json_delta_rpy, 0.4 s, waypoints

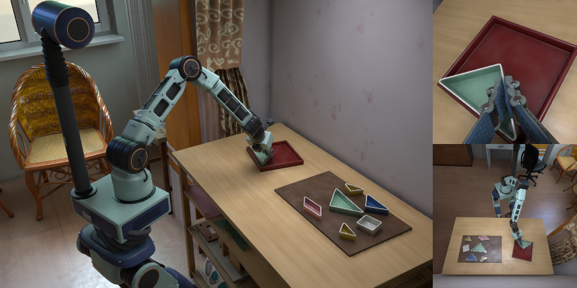R 699 -95 48, 63 13 -77, 19 -98 -1, 2. Base. Camera -702 -1068 1009, 65 60 -47, 66 -75 -5

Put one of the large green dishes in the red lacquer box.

{"arm": {"position": {"x": 0.0, "y": -0.1, "z": -7.1}, "rotation": {"roll": 0.1, "pitch": 0.0, "yaw": -0.1}, "grip": 0.00}, "base": {"forward": 0.1, "left": 0.1, "turn_left": 0.0}}
